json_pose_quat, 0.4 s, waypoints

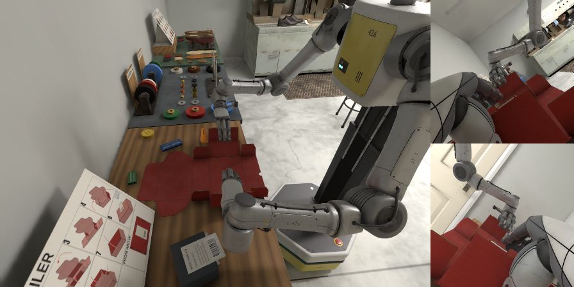R 567 -44 97, 0 57 -82, 0 82 57, 101, tips 9 -5 134, 24 112 135, 7 113 136, -11 113 132. L 566 256 97, 0 -57 -82, 0 82 -57, 103, tips 9 7 134, 25 -113 135, 7 -113 135, -11 -113 131. Base. Camera 636 709 715, -2 -76 -65, -100 5 -2
{"right": {"position": [0.567, -0.044, 0.097], "rotation": [0.001, 0.003, -0.954, -0.299], "gripper": 0.101, "thumb": [0.009, -0.005, 0.134], "index": [0.024, 0.112, 0.135], "middle": [0.007, 0.113, 0.136], "ring": [-0.011, 0.113, 0.132]}, "left": {"position": [0.566, 0.256, 0.097], "rotation": [0.001, -0.001, 0.954, -0.299], "gripper": 0.103, "thumb": [0.009, 0.007, 0.134], "index": [0.025, -0.113, 0.135], "middle": [0.007, -0.113, 0.135], "ring": [-0.011, -0.113, 0.131]}, "base": [0.000, 0.000, 0.000]}

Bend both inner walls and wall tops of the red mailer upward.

{"right": {"position": [0.567, -0.070, 0.097], "rotation": [0.001, 0.002, -0.956, -0.293], "gripper": 0.103, "thumb": [0.009, -0.008, 0.133], "middle": [0.007, 0.113, 0.135]}, "left": {"position": [0.565, 0.284, 0.095], "rotation": [0.001, -0.002, 0.956, -0.294], "gripper": 0.104, "thumb": [0.009, 0.008, 0.133], "index": [0.024, -0.112, 0.135], "ring": [-0.011, -0.114, 0.131]}}
